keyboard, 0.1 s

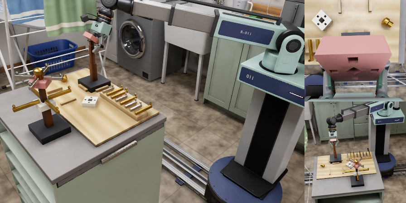R -244 455 1124, -33 89 -33, -70 0 72, 46. Base. Camera 635, 2 53 85, 100 -4 0

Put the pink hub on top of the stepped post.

> a1 z10
